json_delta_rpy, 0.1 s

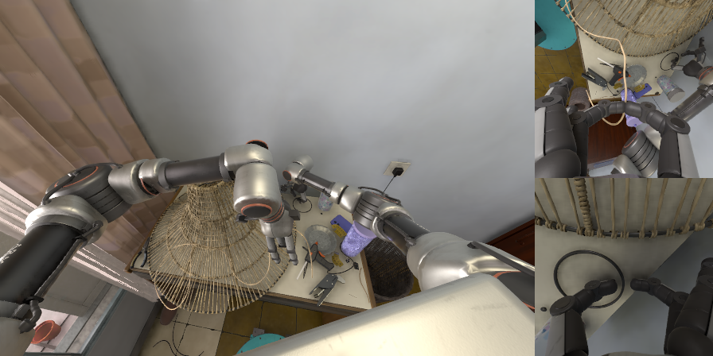R 663 -310 3, 0 0 -100, 96 29 0, 16, tips 0 -18 129, 23 102 130, 0 16 131, -23 102 130. L 357 -133 289, 12 -35 -93, 91 -33 24, 0, tips 0 9 129, 23 -77 145, 0 -3 131, -23 -78 145. Base. Head -14 45. Camera 129 -20 740, 69 -17 -71, -24 -97 0

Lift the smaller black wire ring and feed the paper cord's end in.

{"right": {"position": {"x": -0.1, "y": 0.1, "z": -0.4}}}
